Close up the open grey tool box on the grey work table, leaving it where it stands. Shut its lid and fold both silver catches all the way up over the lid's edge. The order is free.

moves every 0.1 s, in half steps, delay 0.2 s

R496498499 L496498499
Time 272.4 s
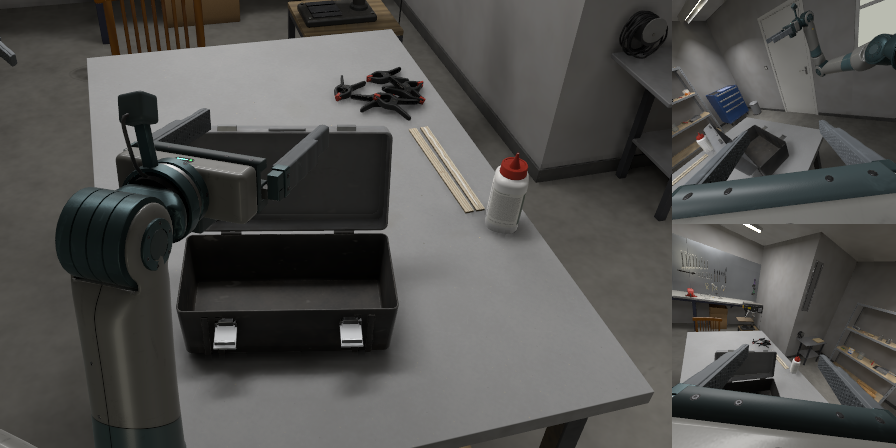C541 R484613418535521591594490466128e454680333 L360659513577530443438513422128e258702526

hold
Re506506519
Re509508529 L497498498
R496496499e510510534
R497496498e510508534
Re511508540
Re511510543
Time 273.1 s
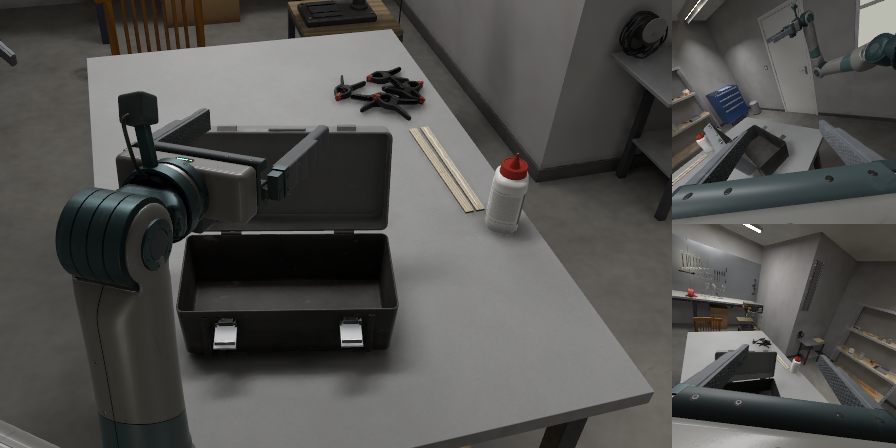C541 R484613418535521591594490467128e456681336 L360659513577530443438512422128e258702526

R496504509499502502460e509508539
R493522534499508509500
R489540563496514516500
R486556588494518525500
R483564602495520528500
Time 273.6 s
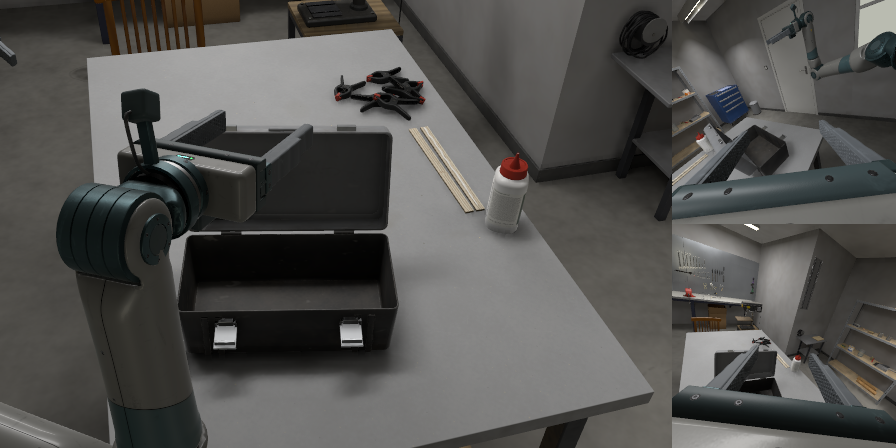C541 R484615421537523590593493464088e458683344 L360659513577530444438512422128e258702526

R483570609493522530500
R483570609493522530500e510462507
R483570606493522530500e514456518
R482568603495522531500e519468553
R481570605495522531500e520486588
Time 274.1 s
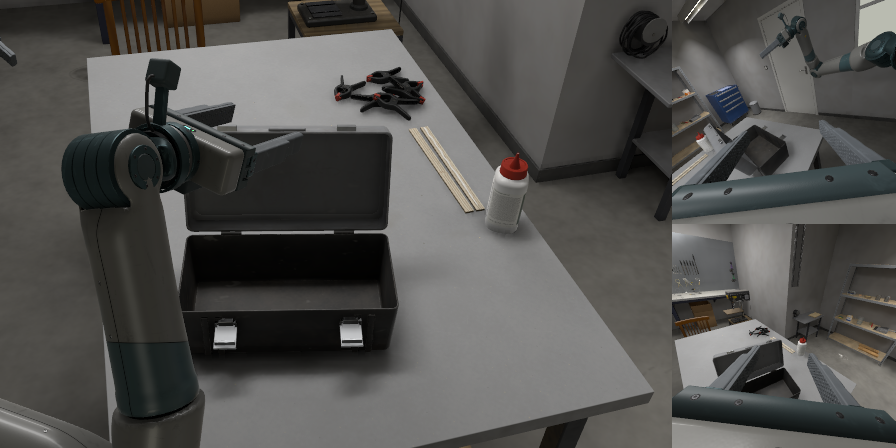C541 R482630444544536582586510449088e458678344 L360659513577530443438512422128e258702526

R480570609495522531500e518500619
R481570612493522530500
R479568611493522530500
R478568610493522530500
R478566610493522530500e487516641
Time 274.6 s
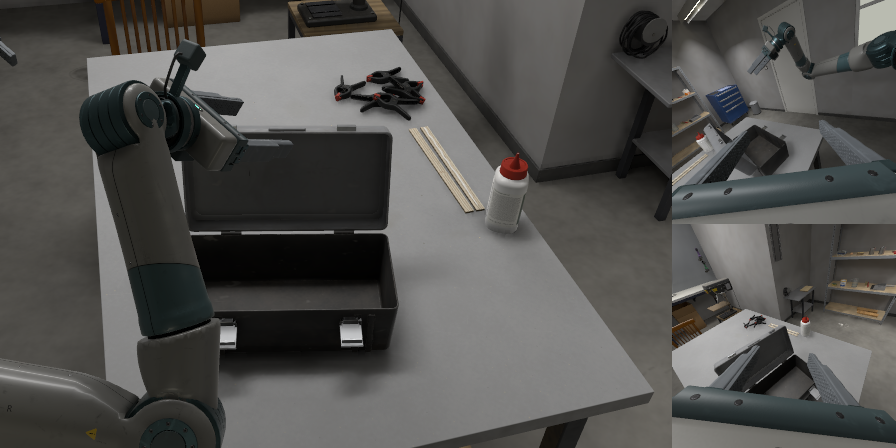C541 R479647468547551572571526435088e462675362 L361659513577530443438512422128e258702526

R476564611493522530500e485500623
R476562611493522530500e487480604
R478560612493522530500e482478603
R478558612493524530500e475482610
R477556614493522530500e470480609
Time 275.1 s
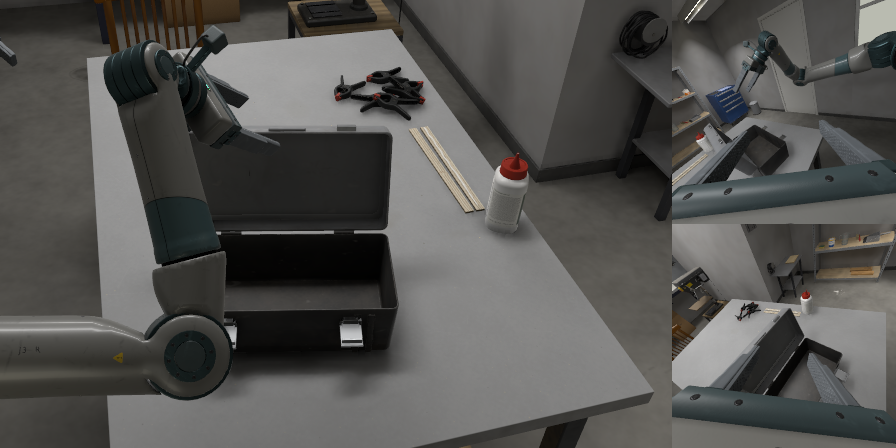C541 R475662493545566560552536422088e460677391 L360659513577530443438512422128e258702526

R477554617493522530500e463478614
R479552615493522530500
R477550617495524531500
R476548616496524529500
R475548613495522528500
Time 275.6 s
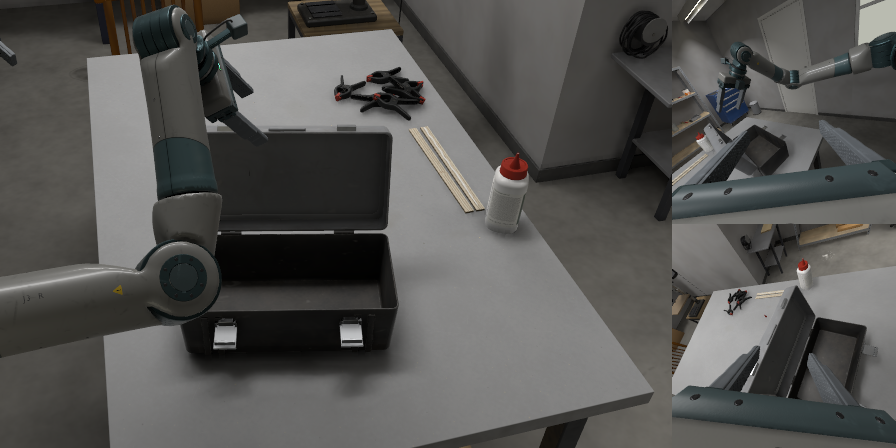C541 R471674518537579549528541413088e454672415 L360659514577530444438512422128e258702526

R479542598497518525500
R483532579498514520500
R490518545
hold
R500500500503502500500
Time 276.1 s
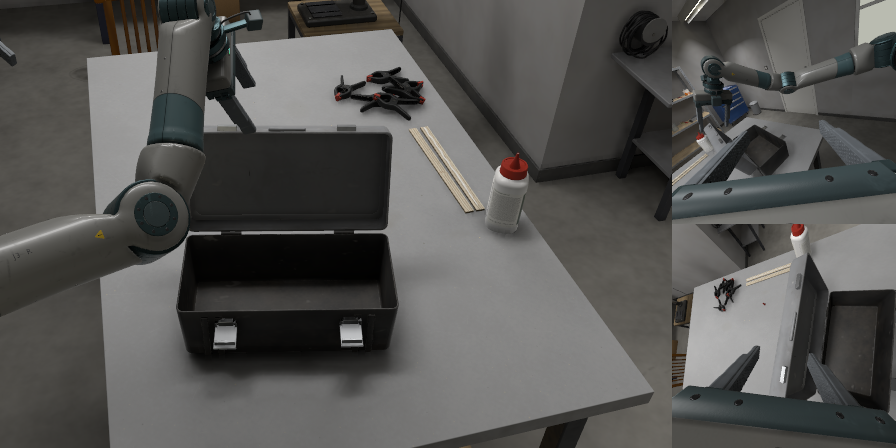C541 R466684541527588540506540409088e440667438 L360659514577530443438512422128e258702526

R501498496
hold
R502506501500500500500
R501532513
R502560524
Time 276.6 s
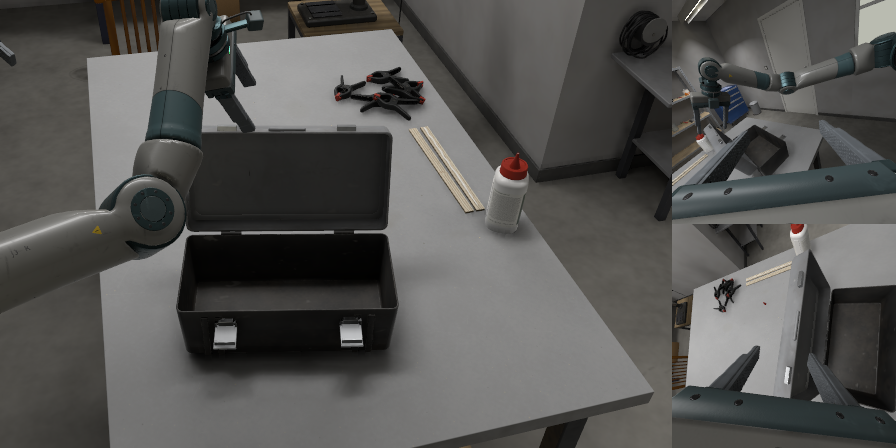C541 R466684542527587541505541409088e439666440 L360659513577530443438512422128e257702526

R503584530
R506592526
R503594512
R501580488503500500500
R501548454504500501500
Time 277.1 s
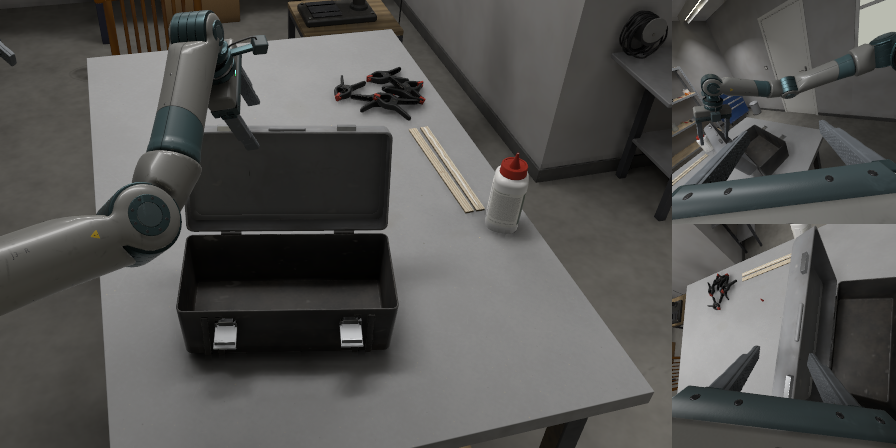C541 R467700547527588540505540409088e436672442 L360659514577530443438512422128e257702526

R504514426507500500500
R505486405510500503500e548550413
R505480390512500504500
R507488381512500504500
R509494378515500503500
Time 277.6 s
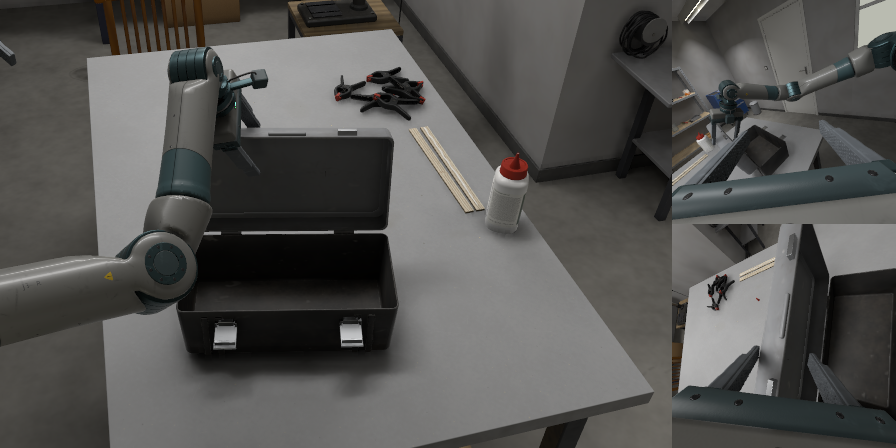C541 R468705536527585546505546411089e443683430 L360659514577530443438512422128e257702526

R509506378516500504500
R508516380518498506500
R505534383523498506500
R505552390525498506500
R503570401526498504500
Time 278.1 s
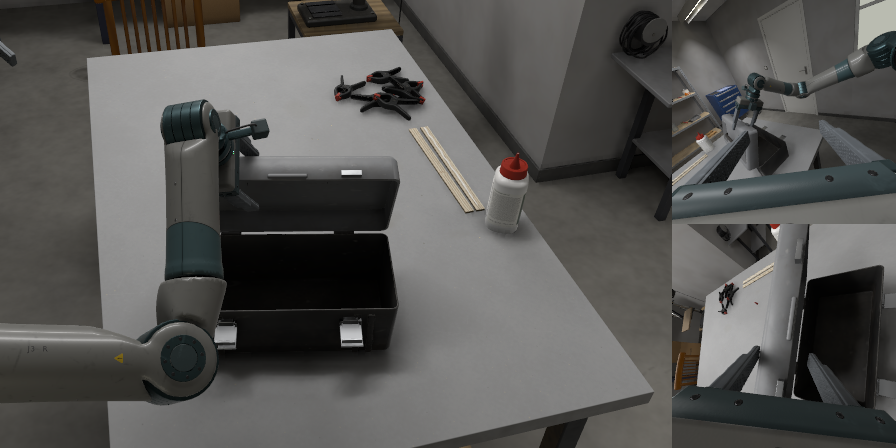C541 R470706510525578558505558419088e453694401 L360659513577530443438512422128e258702526

R502582412525498503500
R499588426520498502500
R500588436518498503500
R500578446513498502500
R501566454512500501500
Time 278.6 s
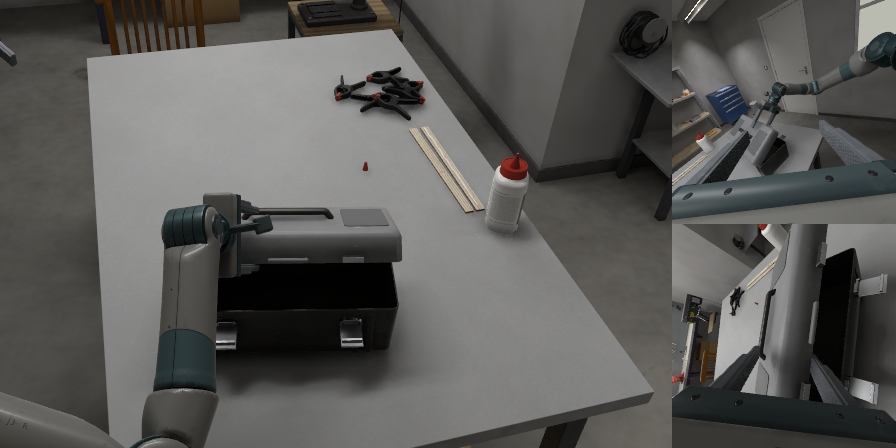C541 R471725489522566572504573432088e451706359 L360659513577530443438512422128e258702526

R500546463
R499534467
R498518469
R498514462e501480464
R501506441
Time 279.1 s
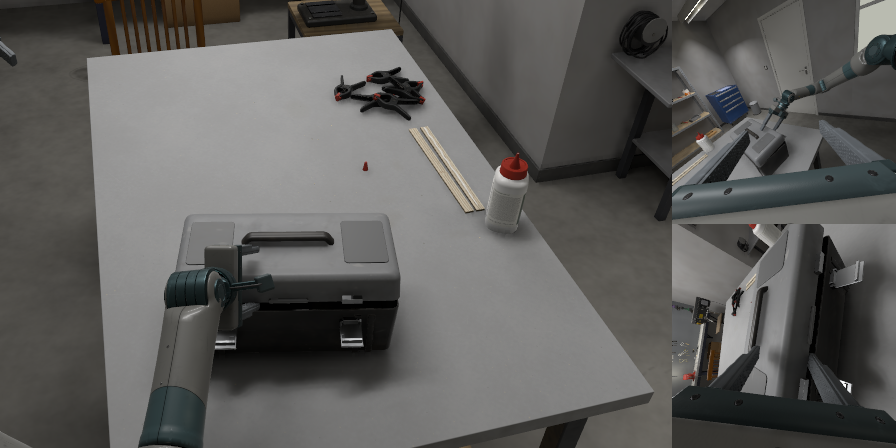C541 R471736482521562576503577436088e448709347 L360659513577530443438512422128e258702526

R502504422
R502502412
R501500420
R499498447
hold
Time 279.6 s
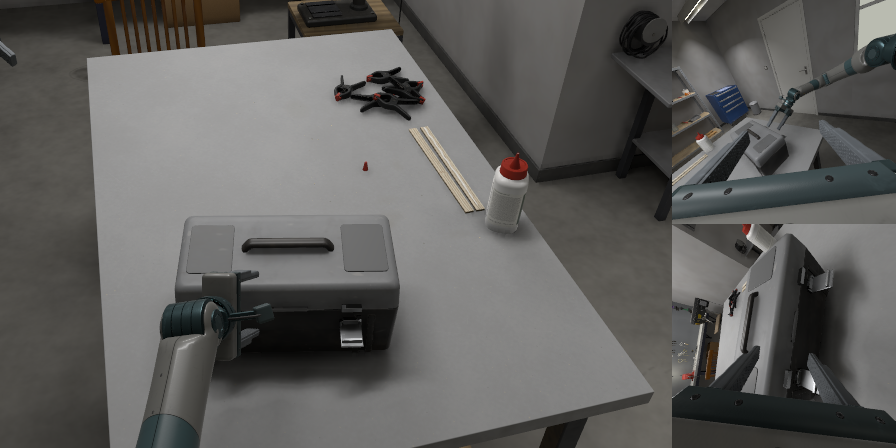C541 R472737465521562576503577436088e447697330 L360659513577530443438512422128e258702526

hold
hold
hold
hold
hold
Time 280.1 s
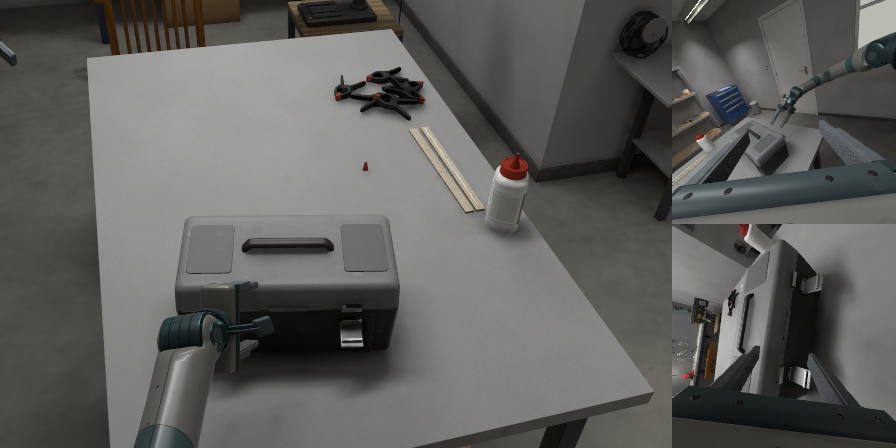C541 R472737463521562576503577436088e447694327 L360659514577530443438512422128e258702526

R495496496
R495494496
R495494496
hold
hold
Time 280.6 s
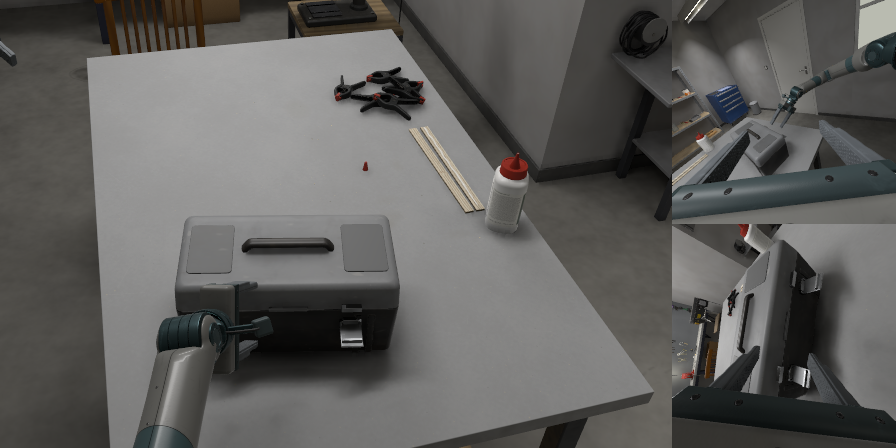C541 R472737462521562576503577436088e447694327 L360659513577530443438512422128e258702526

R492520487500498500460e498498496
R488544476499498502460e491506486
R483572463499498502460e480516476
R479584458499498502460e472528470
R475594452500498500460e468532469
R473592458500498500487
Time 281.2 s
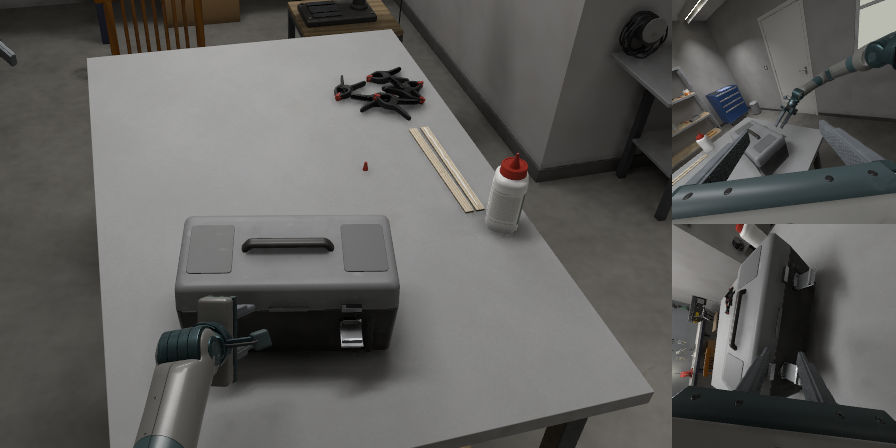C541 R471743459520562575503577436044e446694324 L360659513577530443438512422128e258702526

R469578488
R462556522
R463514545
R470478542e501532536
R482446524e518492520
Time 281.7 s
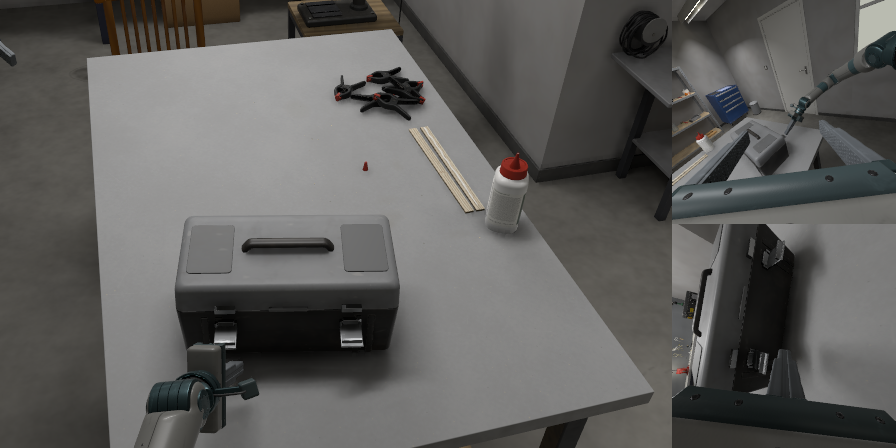C541 R465762454519562576504577436000e438704320 L360659513577530443438512422128e258702526

R491432509
R495426511
R495430524
R494442535
R495458541
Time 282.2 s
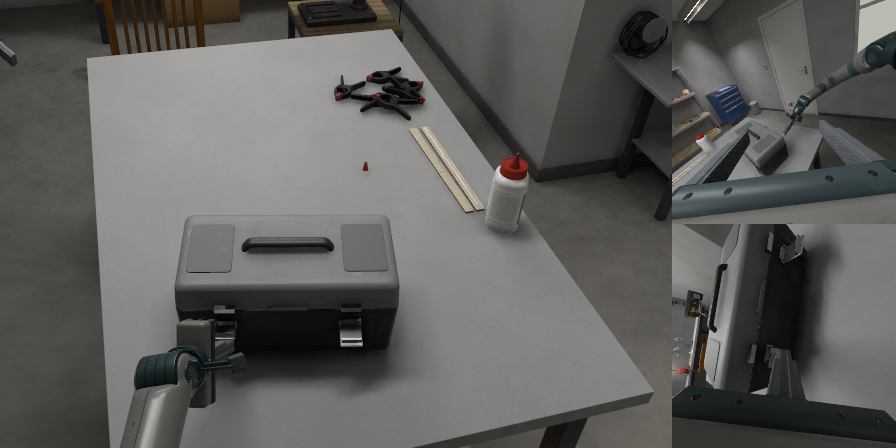C541 R461753460519563575504576435000e440705324 L360659513577530443438512422128e258702526

R496474536
R498486523
R509494491e507482497 L497498498
R526500464
R556514454500502500500
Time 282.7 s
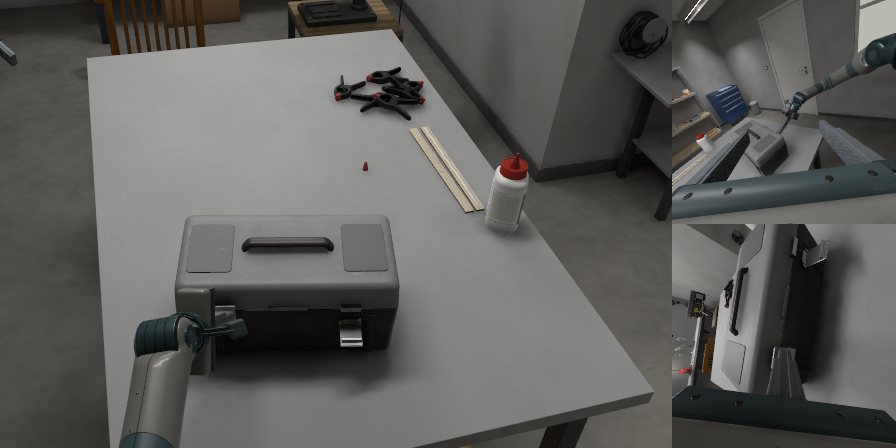C541 R461745468519563575504576435000e443707332 L360659514577530443438512422128e258702526

R580530457501504498500
R600544471501506496500e511476495
R610550481499506494500e512490511
R615552487499506494500e512500524
R615550487500506493500e509510529
